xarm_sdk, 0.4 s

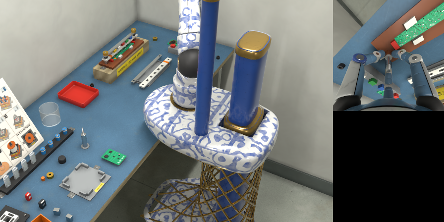R 227 -402 38, 0 1 -100, 92 38 0, 19, tips 0 -18 146, 14 9 146, -16 9 146. Base. Camera -530 1265 1275, 37 -67 -64, -87 -48 0
arm.set_servo_cartesian([227.0, -402.2, 37.6, -180.0, -0.5, 112.4])
arm.set_gripper_position(116)
arm.move_thumb(0.0, -17.8, 146.2)
arm.move_index(14.3, 8.7, 146.4)
arm.move_middle(-16.1, 9.2, 146.1)
base.move(0.0, 0.0, 0.0)

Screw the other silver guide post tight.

arm.set_servo_cartesian([227.2, -402.4, 37.4, -180.0, -0.5, 110.9])
arm.set_gripper_position(78)
arm.move_thumb(0.0, -13.7, 146.3)
arm.move_index(14.9, 8.5, 146.8)
arm.move_middle(-11.3, 6.4, 147.1)
base.move(0.1, 0.1, 0.0)
